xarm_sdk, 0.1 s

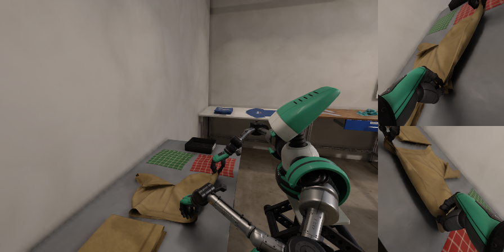R 449 -151 76, 3 2 -100, 97 25 4, 0, tips 14 43 122, 19 59 125, 4 58 126, -13 52 121, -28 53 109. L 537 209 59, 2 -2 -100, -66 75 -3, 0, tips 15 -50 120, 20 -62 126, 4 -48 123, -12 -50 122, -27 -52 109. Base. Camera 407 884 681, 20 -94 -29, -98 -20 -1
right.set_servo_cartesian([448.8, -150.8, 75.8, 177.9, -0.4, 104.2])
right.set_gripper_position(1)
right.move_thumb(14.2, 43.4, 122.3)
right.move_index(19.4, 58.6, 125.4)
right.move_middle(4.0, 58.4, 125.8)
right.move_ring(-12.6, 51.9, 121.3)
right.move_little(-27.8, 53.4, 109.1)
left.set_servo_cartesian([536.8, 209.4, 59.4, -178.2, 0.1, -138.5])
left.set_gripper_position(0)
left.move_thumb(14.6, -49.8, 120.4)
left.move_index(19.9, -61.6, 126.3)
left.move_middle(4.0, -48.4, 122.6)
left.move_ring(-12.3, -49.9, 121.7)
left.move_little(-27.5, -51.8, 109.0)
base.move(0.0, 0.0, 0.0)

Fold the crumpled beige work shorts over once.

right.set_servo_cartesian([430.2, -151.8, 52.4, 179.5, -0.5, 104.7])
right.set_gripper_position(0)
right.move_thumb(18.8, 69.3, 108.1)
right.move_index(19.6, 39.5, 117.4)
right.move_middle(4.8, 47.3, 120.4)
right.move_ring(-12.6, 51.7, 121.3)
right.move_little(-27.7, 53.4, 109.1)
left.set_servo_cartesian([526.7, 210.5, 44.0, -179.7, 0.3, -140.0])
left.move_thumb(18.7, -71.0, 108.4)
left.move_index(19.8, -39.7, 117.9)
left.move_middle(4.8, -45.3, 121.0)
left.move_ring(-12.3, -49.8, 121.7)
base.move(-0.2, 0.0, 0.0)
